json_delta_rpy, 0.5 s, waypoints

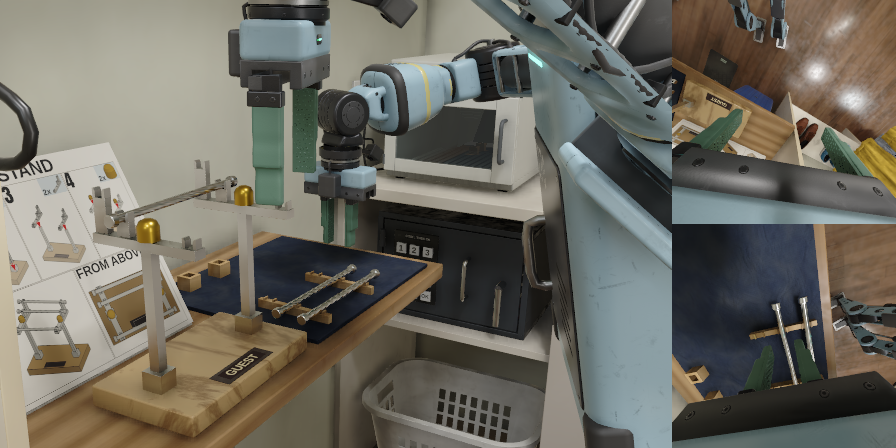R 376 -382 99, -1 0 -100, -94 33 1, 30. L 321 206 334, 0 0 -100, 0 100 0, 110. Base. Camera 181 787 462, 16 -95 -28, -98 -17 2

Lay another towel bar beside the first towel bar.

{"right": {"position": {"x": 20.9, "y": 56.1, "z": -40.8}, "rotation": {"roll": 0.0, "pitch": 0.1, "yaw": -0.4}}, "left": {"position": {"x": 0.4, "y": 0.2, "z": -0.3}}}
